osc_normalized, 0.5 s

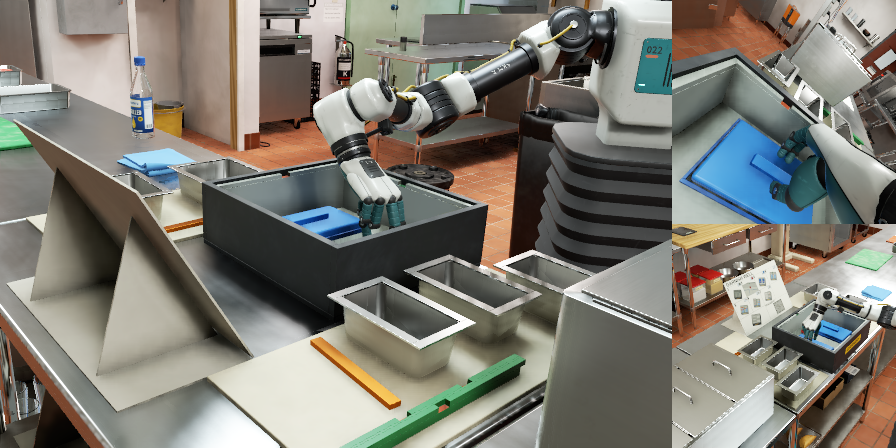R 460 -521 968, 2 0 -100, 64 77 1, 34, tips 14 22 124, 23 72 125, 6 71 125, -10 41 58, -22 40 53. Base. Camera 1544 -434 1395, -93 -14 -35, -16 99 4

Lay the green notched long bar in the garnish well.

[0.000, 0.003, 0.005, 0.000, 0.000, 0.000, 0.28, 0.002, 0.009, 0.000, 0.007, -0.010, -0.001, 0.006, -0.003, 0.000, 0.000, 0.001, 0.024, 0.002, -0.008, 0.027, 0.000, 0.000, 0.000]
